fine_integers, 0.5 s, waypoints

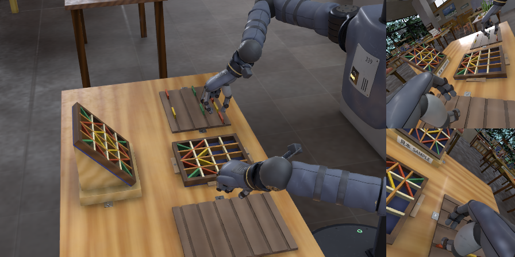R 477 -252 67, 1 0 -100, 98 -20 1, 24, tips 15 27 124, 23 66 125, 6 66 125, -10 41 66, -21 39 59. L 541 203 93, -1 -34 -94, -58 77 -27, 24, tips 15 -27 124, 24 -66 125, 6 -66 126, -10 -40 66, -21 -39 60. Base. Camera 832 1222 929, -16 -84 -53, -98 20 -3
47708,-25201,6674,24289,19850,83,2416,1495,2684,12430,2335,6605,12487,595,6596,12532,-957,4052,6600,-2144,3947,5936,54107,20256,9305,9030,-28512,4944,2384,1508,-2718,12426,2382,-6598,12502,649,-6606,12570,-967,-3997,6571,-2136,-3924,5968,0,0,0

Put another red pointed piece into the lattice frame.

45491,-28194,4802,22817,21600,8,2476,1496,2589,12418,2333,6611,12485,593,6603,12530,-964,4006,6545,-2163,3955,5856,54113,20279,9275,9033,-28516,4933,2375,1496,-2771,12424,2380,-6605,12500,646,-6590,12577,-971,-3988,6565,-2116,-3926,5979,-2,0,-2
